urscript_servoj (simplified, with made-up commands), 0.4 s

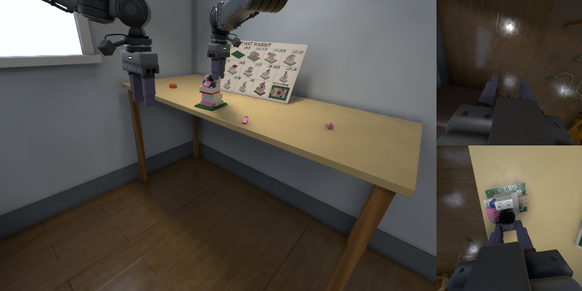R joints 9 -4 -24 78 -4 -88 -38, 449 -59 874, 0 0 -100, 92 -40 0, 30. L joints -11 36 -73 116 5 -79 41, 75 83 859, -1 0 -100, -50 -86 0, 46. Torso joints 613. Base. Camera -464 -213 1026, 88 13 -46, 17 -98 5
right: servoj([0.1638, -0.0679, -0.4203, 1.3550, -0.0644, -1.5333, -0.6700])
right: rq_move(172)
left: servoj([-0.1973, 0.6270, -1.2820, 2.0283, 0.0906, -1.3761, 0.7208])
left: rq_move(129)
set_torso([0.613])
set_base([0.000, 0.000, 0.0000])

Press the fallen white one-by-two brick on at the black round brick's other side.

right: servoj([0.1667, -0.0682, -0.4223, 1.3297, -0.0644, -1.5099, -0.6679])
right: rq_move(254)
left: servoj([-0.1978, 0.6287, -1.2819, 2.0307, 0.0908, -1.3770, 0.7209])
